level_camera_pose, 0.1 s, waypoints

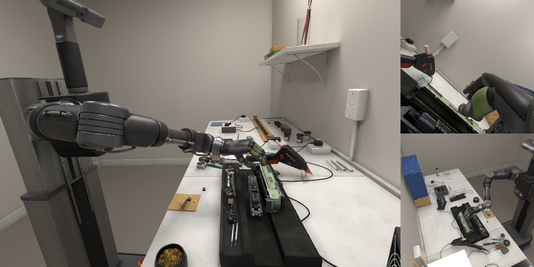R 168 265 576, 58 80 -13, 79 -60 -16, 23, tips 16 31 113, 25 73 114, 7 67 114, -11 67 112, -28 73 99. Camera 391, -2 25 97, 100 8 0
R542566394558580487579440484023t500500500i500500500m500500500r500500500l500500500

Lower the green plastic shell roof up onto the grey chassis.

R544567389559580487578440485014t500504500i500494500m500498500r500499500l500497500
